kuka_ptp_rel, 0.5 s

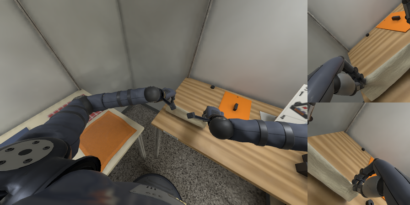R joints 92 40 -114 128 25 -83 108, 505 -130 93, 24 -3 -97, 97 -9 25, 0, tips 14 40 125, 24 51 126, 7 51 126, -10 43 56, -22 42 51. L joints 55 40 -67 115 28 -63 50, 557 73 93, 23 -10 -97, -89 39 -25, 0, tips 14 -41 125, 24 -46 124, 6 -52 126, -10 -43 56, -22 -42 51. Torso joints 713. Base. Head 20 49. Camera 124 26 572, 62 23 -75, 34 -94 0

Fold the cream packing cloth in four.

R: PTP_REL {A1 -12.95, A2 -7.55, A3 -9.88, A4 1.97, A5 -24.30, A6 -16.19, A7 12.20}
L: PTP_REL {A1 -17.80, A2 6.28, A3 -1.20, A4 6.42, A5 -29.47, A6 11.37, A7 12.84}
SET_torso({t1 2.7})
